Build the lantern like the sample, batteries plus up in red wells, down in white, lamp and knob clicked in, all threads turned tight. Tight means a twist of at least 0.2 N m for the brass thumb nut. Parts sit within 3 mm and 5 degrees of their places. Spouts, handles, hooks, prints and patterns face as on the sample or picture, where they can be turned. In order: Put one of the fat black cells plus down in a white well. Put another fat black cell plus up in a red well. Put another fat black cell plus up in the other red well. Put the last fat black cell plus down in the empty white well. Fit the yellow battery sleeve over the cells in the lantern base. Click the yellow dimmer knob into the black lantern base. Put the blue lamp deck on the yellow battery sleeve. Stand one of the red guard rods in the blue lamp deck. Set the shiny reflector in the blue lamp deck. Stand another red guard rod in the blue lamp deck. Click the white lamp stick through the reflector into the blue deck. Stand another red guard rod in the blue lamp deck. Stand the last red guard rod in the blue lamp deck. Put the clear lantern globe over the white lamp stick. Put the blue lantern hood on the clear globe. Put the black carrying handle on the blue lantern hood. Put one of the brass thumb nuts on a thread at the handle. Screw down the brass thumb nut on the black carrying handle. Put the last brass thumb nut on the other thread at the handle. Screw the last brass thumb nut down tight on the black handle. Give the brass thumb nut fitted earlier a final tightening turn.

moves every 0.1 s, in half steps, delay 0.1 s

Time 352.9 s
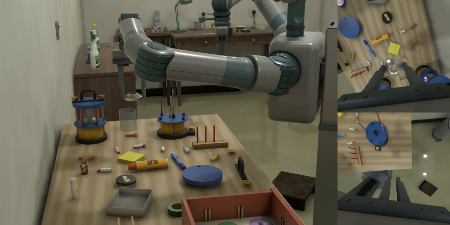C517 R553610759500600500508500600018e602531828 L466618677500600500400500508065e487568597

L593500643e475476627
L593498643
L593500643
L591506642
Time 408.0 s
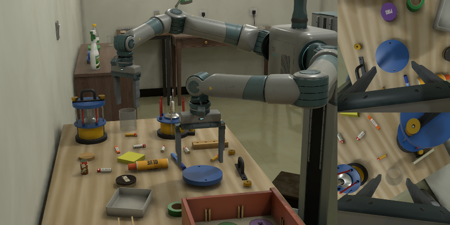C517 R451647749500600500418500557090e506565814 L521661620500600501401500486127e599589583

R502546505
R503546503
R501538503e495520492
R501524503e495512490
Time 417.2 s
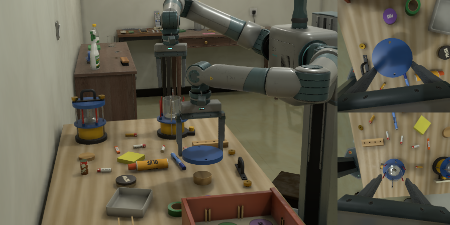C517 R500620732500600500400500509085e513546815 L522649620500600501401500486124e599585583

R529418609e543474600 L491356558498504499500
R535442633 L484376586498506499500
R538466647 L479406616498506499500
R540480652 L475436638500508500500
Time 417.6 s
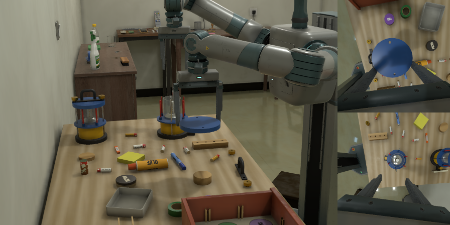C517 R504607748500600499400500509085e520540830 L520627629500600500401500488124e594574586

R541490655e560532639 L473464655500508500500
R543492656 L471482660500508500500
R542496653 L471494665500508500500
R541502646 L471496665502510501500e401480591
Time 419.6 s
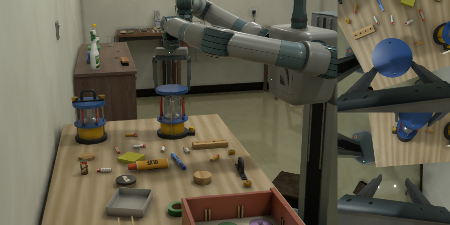C517 R516610795500600500400500509085e543557874 L500628737500600500400500508124e540566662

hold
hold
hold
hold
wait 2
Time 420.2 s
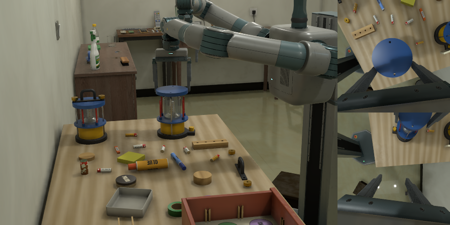C517 R516610795500600500400500509085e543557874 L500629738500600500400500508124e540567662

R504498495 L504498495
hold
hold
hold
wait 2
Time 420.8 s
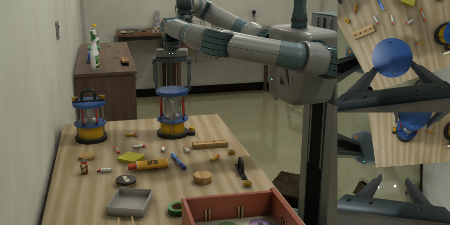C517 R517610794500600500400500509085e543557873 L500629737500600500400500508124e540567662

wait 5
L503500499
L501504498
L501510498500498500500
L501512498
L501512498
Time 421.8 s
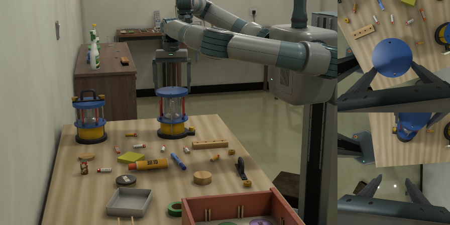C517 R517610794500600500400500509085e543557873 L500630737500600500400500508124e540567662

L503512499
L503512499
L503512499
L503512499
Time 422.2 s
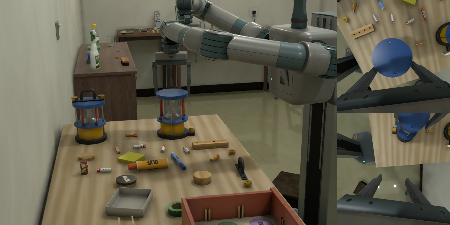C517 R517610794500600500400500509085e543557873 L500633737500600500400500507124e539569662

L503512499
L503512499
L503512499
L503512499
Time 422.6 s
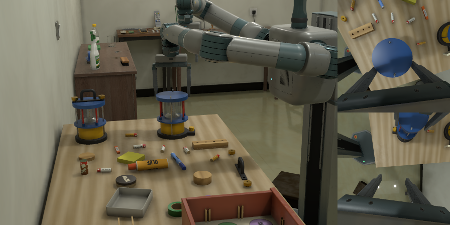C517 R517610794500600500400500509085e543557873 L500635737500600500400500507124e539570661

L503512499e499504502
L503512499
L503510499
L503498499
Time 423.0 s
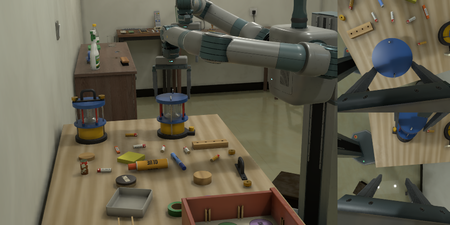C517 R517610794500600500400500509085e543557873 L500637737500600500400500507124e539571661

hold
hold
hold
hold
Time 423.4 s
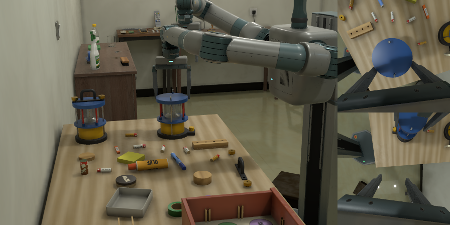C517 R517610794500600500400500509085e543557873 L500637737500600500400500507124e539571661

hold
L503498499500500500510
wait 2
L504492500
L504484501
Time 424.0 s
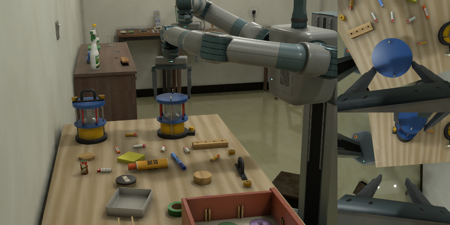C517 R517610794500600500400500509085e543557873 L500637737500600500400500507128e539571661

L504474506
L503468508
L504464506
L503460503500500500496
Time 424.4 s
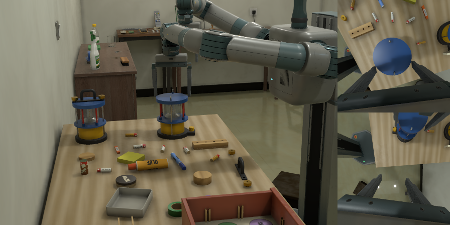C517 R517610794500600500400500509085e543557873 L500634738500600500400500507128e539569662

L509450488
L518436470500500500490
L535434436500498500500
L551442406500498500489e534468406
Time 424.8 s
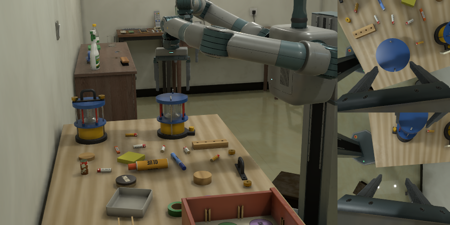C517 R517610794500600500400500509085e543557873 L501627737500600500400500507115e540565662

L567458376500496500500e546476374
L576478358500496500489e557488357
L582490347500494500500e566500350
L585496344500494500489e577508349
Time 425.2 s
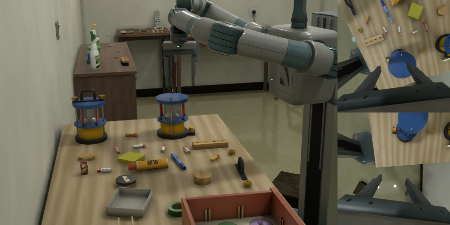C517 R517610794500600500400500509085e543557873 L509619720500600500400500506093e546561643

L588498343e586512353
L588500343499496497488e595518359
L586500342499496497500e605518365
L586500342499494497489e616518371
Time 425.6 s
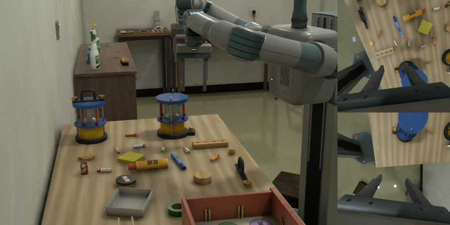C517 R517610794500600500400500509085e543557874 L522619695499600501400499503070e560562619

L586500342499494497500
L586500342499494497489
L588500343
L585502344499496497490
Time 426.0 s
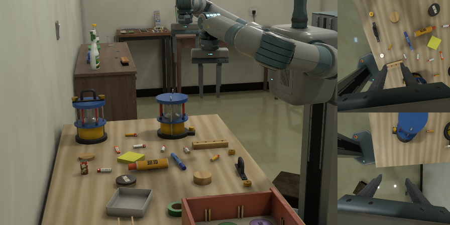C517 R517610794500600500400500509085e543557874 L535619670499600500400499500048e579565598

L585510346498496499500e650536416
L581526351498494499494e653542426
L572554367e644554437
L562586389500496500500e625564454
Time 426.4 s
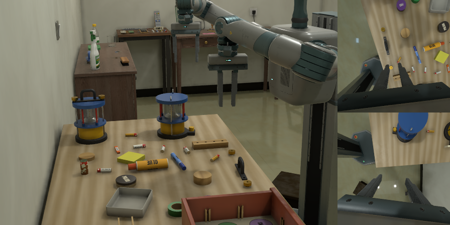C517 R517610794500600500400500509085e543557874 L548620645499600500400499497032e604571583

L546614419e593568469
L530634449498498499500e561564480
L516632474e535558488
L508618490e512546496
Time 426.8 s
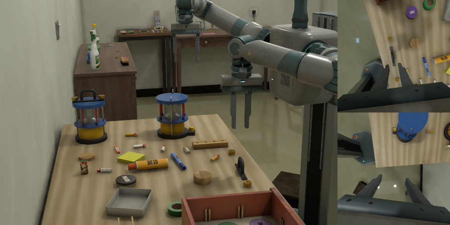C517 R517610794500600500400500509085e543557874 L556637629500600501400500495032e621582576

L505588498
L504560500500500500500
L502530501
L502514501
